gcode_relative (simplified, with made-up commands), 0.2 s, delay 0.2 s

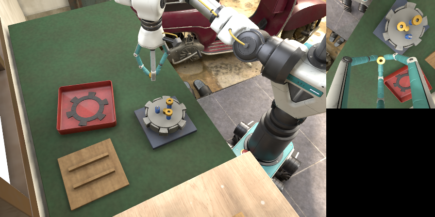R 388 -408 131, 0 0 -100, 98 -18 0, 17, tips 0 -14 198, 13 8 199, -13 8 198. Camera 817 47 787, -43 -40 -81, -70 72 2

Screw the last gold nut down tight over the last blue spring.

G91 G1 X17.8 Y23.2 Z-0.1 A0.0 B-0.1 C7.1 S2.9
